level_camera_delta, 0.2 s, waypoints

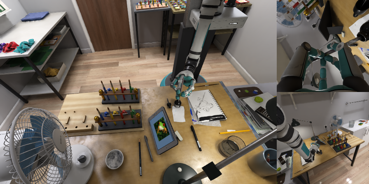R 176 527 420, -46 17 -87, 88 0 -47, 6, tips 0 -7 131, 28 -4 148, 6 12 134, -7 12 134, -29 -6 149. Base. Camera 668, -5 76 65, 100 7 0

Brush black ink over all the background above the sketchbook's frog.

R500500500500500500494t500500500i498505499m499494497r503495496l503507498 B500500500
